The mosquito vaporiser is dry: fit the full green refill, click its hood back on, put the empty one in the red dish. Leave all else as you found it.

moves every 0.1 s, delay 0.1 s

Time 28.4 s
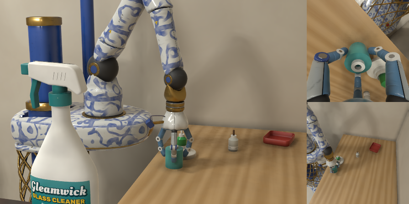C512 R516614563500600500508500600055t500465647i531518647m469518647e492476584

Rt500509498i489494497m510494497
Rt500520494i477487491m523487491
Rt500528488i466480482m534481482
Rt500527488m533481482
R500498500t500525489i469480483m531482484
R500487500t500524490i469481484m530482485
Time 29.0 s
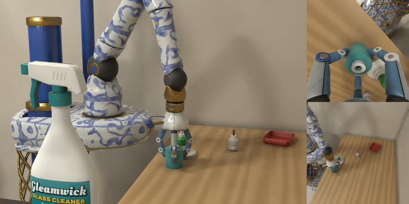C512 R516614563500600499508501600051t500468646i529518646m471517646e492476584

R500474500
R500463501
R500457501
R502454504
R503457509
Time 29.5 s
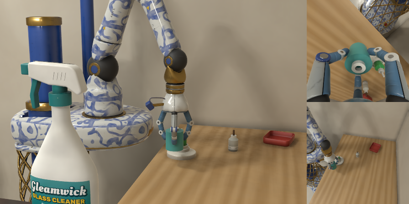C512 R516596563501600499508501600051t500468646i529518646m471517646e480469592

R507468522
R511481534
R513493541t500523490i470480484m529483485
R513500543
R512503538
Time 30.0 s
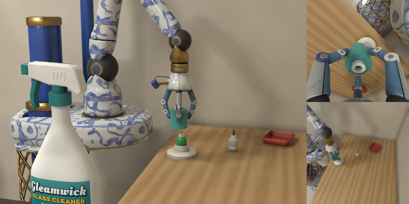C512 R521584579500600499508501600051t500468646i529518646m471517646e468465601

R509503530t500524490
R505502516t500525490i468480483m530482484
R501500505
hold
R500500500
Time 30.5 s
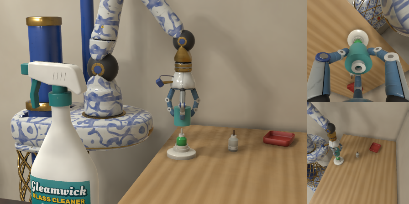C512 R524585590500600499508501600051t500468646i529517646m471517646e469465604

hold
hold
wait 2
R501500499
hold
R500500500
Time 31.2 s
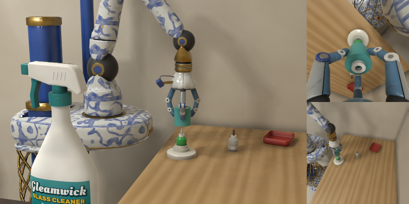C512 R524586590500600500508500600051t500468646i529517646m471517646e469465603

hold
R499505500
R498514499
R498522499
R499528500
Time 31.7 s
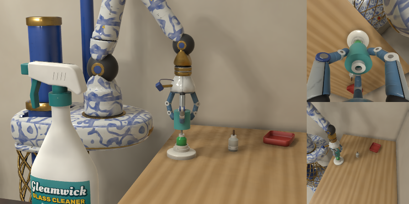C512 R524589589500600500508500600051t500468646i529517646m471517646e471465603

R499529500
R500527500
R500522500
R500516500
R499511500
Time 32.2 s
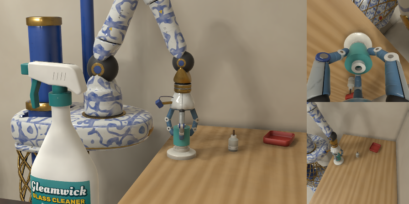C512 R524604589500600500508500600051t500468646i529517646m471517646e485470600

R499508500
R500507500
R500508500
R500510500
R499511500t500526489i468481483m531481484
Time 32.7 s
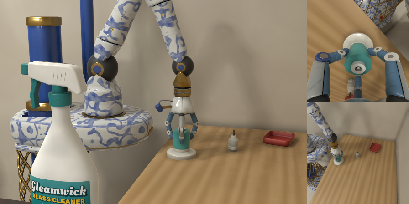C512 R524607589500600500508500600050t500468646i529517646m471517645e489471599

R499512500i467481483
Rm532481484
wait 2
R499504500
R499498500
R499498500
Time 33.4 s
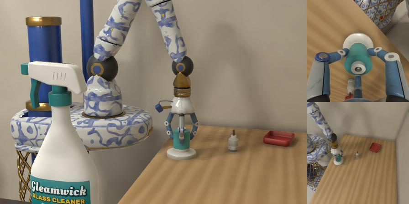C512 R524607589501600499508500600050t500468645i529518645m471517645e489471599

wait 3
R500498500
hold
R500498500
hold
hold
R500499500t500514496i482489494m518490494
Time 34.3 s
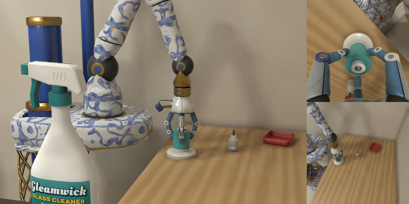C512 R524606589500600500508500600051t500467646i529518646m471517646e488471599

R500500500t500499500i499500500m501500500
Ri501500500m499500500
R500498500t500499500i501501500m499501500
R500485500t500499500i501501500m499501500
R502470501t500498500i501501500m498501500
R512464504t500492500i506503500m494503500
R526467507499500500500t500501500i501499500m502499500
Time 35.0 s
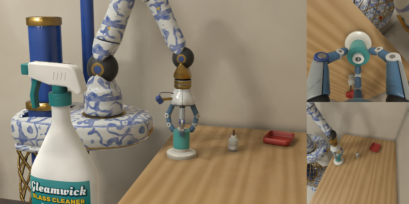C512 R525598590501600500508500600058t500464646i532520646m468519646e482468600

R540482510499500499500t500506499i493495498m508495498
R548498512498500497500t500519496i478486493m522487493
R552506513498500497500t500501500i498498500m502499500e535513507
R552506515498500497500t500501501i499499501m502499501
R552506515498500497500t500494503i508505504m491505504
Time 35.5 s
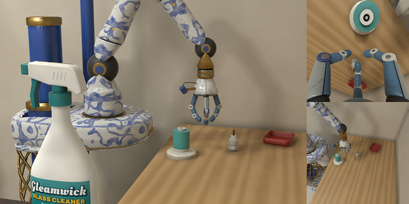C512 R548592596503600497508503600038t500471645i523513644m478512644e488470604

R551507514499500496500t500498501
R546506512499500496500
R537505509499500497500
R521503505499500498500
hold
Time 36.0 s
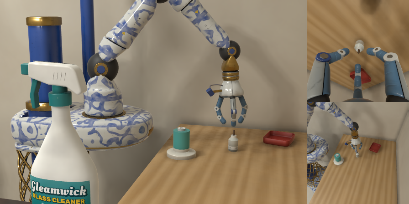C512 R571595603508600494508505600050t500467646i529517647m472516647e504480607

hold
hold
R500513500i499499499m501499499
R500526501t500501500i499499500m501500500
R501534501
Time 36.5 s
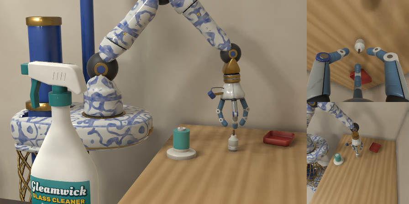C512 R572599603508599494509505599049t500467646i528516647m472516646e506481608

R500535500t500502500i498499500m502499500
R499528500t500507500i493496500m507496500
R499519500t500511500i489494500m511494500
R500509500t500504500i498499500m502499500
R500502500t500504499i494496498m506496498
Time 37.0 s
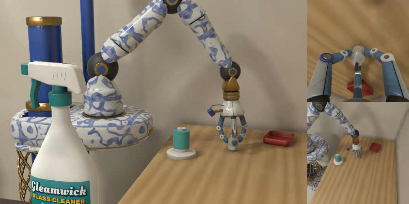C512 R572613603508599494509505599033t500475647i521512647m479512647e514489608

Rt500507497i489494495m510494495
Rt500511495i485492493m514492493
Rt500510496i487493494m513493494
hold
R500498500t500506498i492495496m508496497
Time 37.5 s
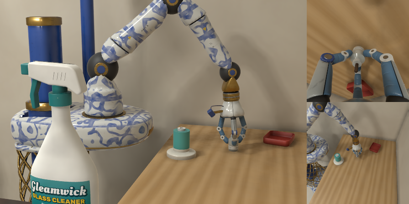C512 R572613603508599494509505599031t500476646i520512646m480511646e514489608

R500486500
R502474501
R511468506500499500500
R523470512500497500500
R534482518500496500500e509509509
